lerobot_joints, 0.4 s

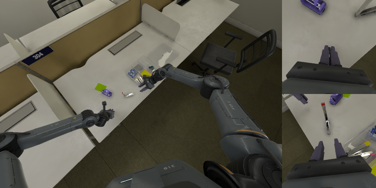R joints 63 31 -94 62 -43 28 -150, 548 -98 830, -3 71 -71, 100 4 0, 36. L joints 69 47 -117 111 -29 -44 -67, 424 192 799, 43 -8 -90, -34 -94 -7, 9. Torso joints 476. Camera 214 -14 1583, 35 -9 -93, -25 -97 0
{"right_j1.pos": 63.3, "right_j2.pos": 30.7, "right_j3.pos": -93.5, "right_j4.pos": 62.0, "right_j5.pos": -42.7, "right_j6.pos": 28.0, "right_j7.pos": -150.1, "right_grip.pos": 38, "left_j1.pos": 69.2, "left_j2.pos": 46.6, "left_j3.pos": -117.4, "left_j4.pos": 110.8, "left_j5.pos": -29.1, "left_j6.pos": -44.3, "left_j7.pos": -66.9, "left_grip.pos": 9, "t1.pos": 475.6}

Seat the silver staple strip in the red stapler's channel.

{"right_j1.pos": 63.3, "right_j2.pos": 30.7, "right_j3.pos": -93.5, "right_j4.pos": 62.1, "right_j5.pos": -42.7, "right_j6.pos": 28.0, "right_j7.pos": -150.1, "right_grip.pos": 38, "left_j1.pos": 72.1, "left_j2.pos": 40.6, "left_j3.pos": -119.0, "left_j4.pos": 107.4, "left_j5.pos": -31.1, "left_j6.pos": -43.4, "left_j7.pos": -77.4, "left_grip.pos": 7, "t1.pos": 475.6}
